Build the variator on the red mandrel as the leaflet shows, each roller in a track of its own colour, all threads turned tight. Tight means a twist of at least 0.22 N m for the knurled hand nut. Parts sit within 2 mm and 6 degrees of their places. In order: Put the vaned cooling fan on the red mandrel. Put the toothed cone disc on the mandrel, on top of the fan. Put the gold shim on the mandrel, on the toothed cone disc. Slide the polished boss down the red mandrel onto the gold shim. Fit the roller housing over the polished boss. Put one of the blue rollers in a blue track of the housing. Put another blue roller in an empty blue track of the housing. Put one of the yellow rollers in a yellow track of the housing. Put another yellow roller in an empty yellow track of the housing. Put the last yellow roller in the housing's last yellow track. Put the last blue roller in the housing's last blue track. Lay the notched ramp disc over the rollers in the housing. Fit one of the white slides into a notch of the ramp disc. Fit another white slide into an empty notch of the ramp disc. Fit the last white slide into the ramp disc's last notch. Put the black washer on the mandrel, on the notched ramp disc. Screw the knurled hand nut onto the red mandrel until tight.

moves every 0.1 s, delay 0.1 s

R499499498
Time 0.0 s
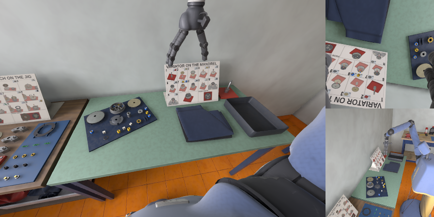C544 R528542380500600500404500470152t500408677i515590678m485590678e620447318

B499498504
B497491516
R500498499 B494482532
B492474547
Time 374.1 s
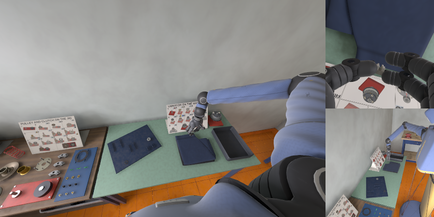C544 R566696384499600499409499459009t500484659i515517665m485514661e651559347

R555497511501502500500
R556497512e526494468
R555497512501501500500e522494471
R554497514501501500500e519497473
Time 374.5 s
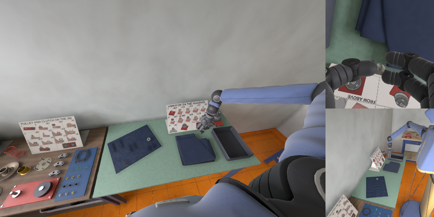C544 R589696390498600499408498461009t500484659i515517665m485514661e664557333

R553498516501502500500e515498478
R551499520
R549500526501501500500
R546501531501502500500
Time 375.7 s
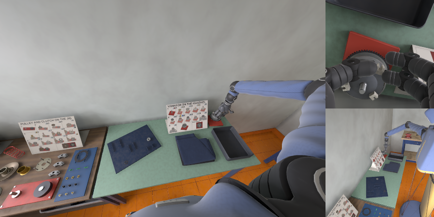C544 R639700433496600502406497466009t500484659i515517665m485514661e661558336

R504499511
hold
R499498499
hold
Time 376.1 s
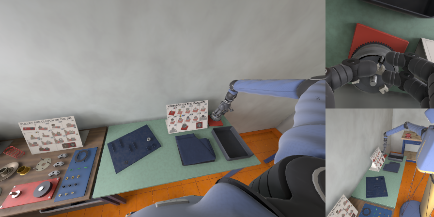C544 R641701438497600502406498466009t500484659i515517665m485514661e657559340

R499499498501500500500
R498502497503500500500
R498505496504500499500
R499504496503500499500
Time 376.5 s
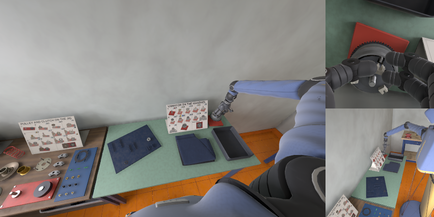C544 R640702438497600505406499466009t500484659i515517665m485514661e658559339

R499502497
R499500499501500500500
R499500498
R499500497
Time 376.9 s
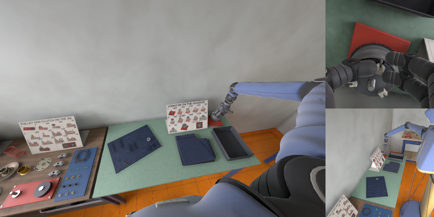C544 R640704437497600507406500466009t500484659i515517665m485514661e659560338

R499500496
hold
hold
hold
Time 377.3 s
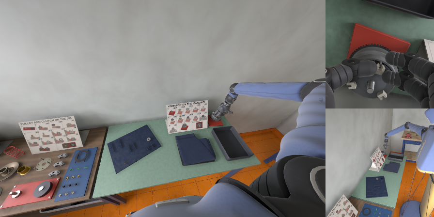C544 R640704436497600507406500466009t500484659i515517665m485514661e660560338

hold
hold
R499497498
hold
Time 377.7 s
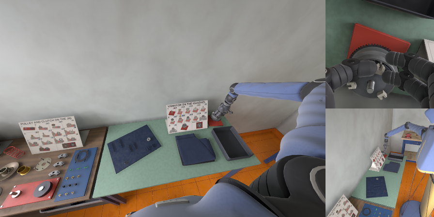C544 R640704436497600507406500466009t500484659i515517665m485514661e660560338

R499497498
hold
hold
hold
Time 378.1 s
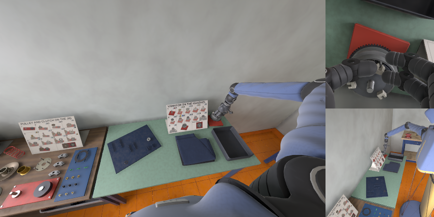C544 R640704436497600507406500466009t500484659i515517665m485514661e660560337

R499499499
R499500499
R499500499499500500500
R499500499498500500500
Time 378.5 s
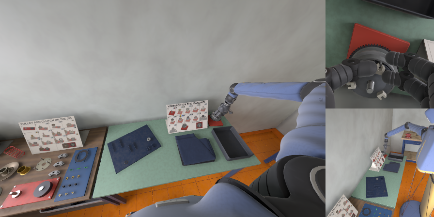C544 R640704436497600507406500466009t500484659i515517665m485514661e660560338

R499500499496500500500
R499500500494500500500
R499500500493500500500
R499500500493500499500
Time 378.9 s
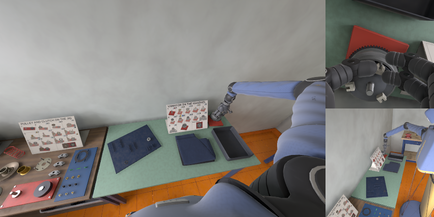C544 R640705437497600500406497466009t500484659i515517665m485514661e656561342

R499499499495500499500
hold
hold
hold
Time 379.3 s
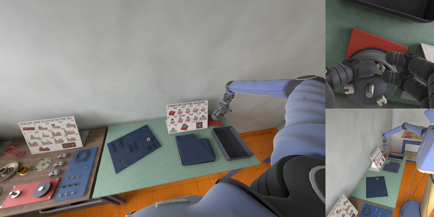C544 R640706436498600495406496466009t500484659i515517665m485514661e652562346

R500498499500498500500
R501498499500497500500
R501498499500496500500
R501498499500495500500e493501506
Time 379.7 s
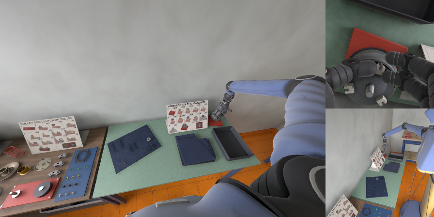C544 R640706437498600494407496464009t500484659i515517665m485514661e651562347

R501498499500495500500e493500505
R501498499500496500500e493501505
hold
hold
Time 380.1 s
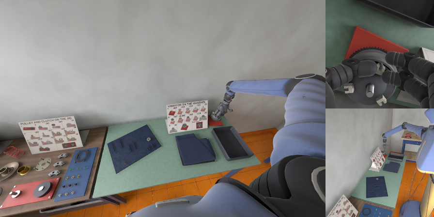C544 R641706437498600494410496458009t500484659i515517665m485514661e651561347

R499498498
hold
Rt500502499i500503501m500497499
Rt500501500i500501501m500499500
Rt500499500i500501500m500501500
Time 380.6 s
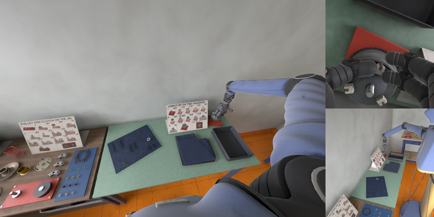C544 R641706437498600494410496458009t500484659i515518665m485514661e651561347

Rt500498500i500501499m500502500
Rt500496500i500503499m500504500
Rt500494500i500506499m500506500
Ri500505497m500506499
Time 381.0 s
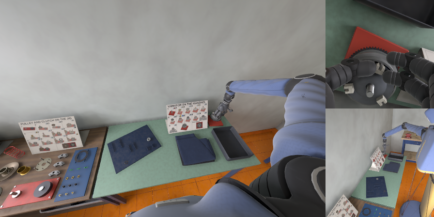C544 R641706437498600494409496458013t500483659i515520665m485516661e651561347

Ri500502496m500504499
Ri500499496
Ri500498498
hold
hold
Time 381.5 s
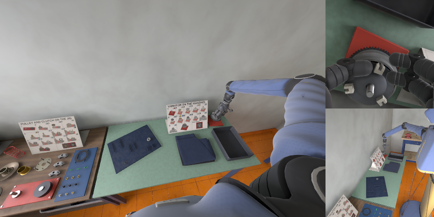C544 R641706437498600494409496458022t500478659i515522661m485521660e651561347

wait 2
R499496498
R499491498
R499485499
R499481499
